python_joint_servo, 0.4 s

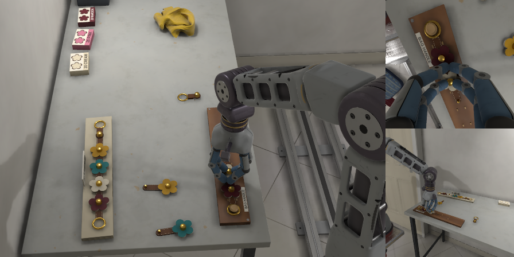R joints 59 1 124 6 59 -45, 521 -293 36, 3 12 -99, 96 -29 0, 0, tips 18 -7 146, 18 6 146, -18 12 146, -18 -11 146. Torso joints 149. Base. Camera 650 454 978, -4 -69 -72, -100 5 1
arm.servo_j([1.022, 0.023, 2.171, 0.107, 1.035, -0.786])
arm.gripper.move(0.000)
arm.move_thumb(0.018, -0.007, 0.146)
arm.move_index(0.018, 0.006, 0.146)
arm.move_middle(-0.018, 0.012, 0.146)
arm.move_ring(-0.018, -0.011, 0.146)
torso.move(0.149)
base.move(0.000, 0.000, 0.000)

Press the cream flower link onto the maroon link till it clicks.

arm.servo_j([1.022, 0.020, 2.166, 0.107, 1.046, -0.785])
arm.move_thumb(0.018, -0.006, 0.145)
arm.move_index(0.018, 0.003, 0.144)
arm.move_middle(-0.018, 0.008, 0.144)
arm.move_ring(-0.018, -0.007, 0.145)
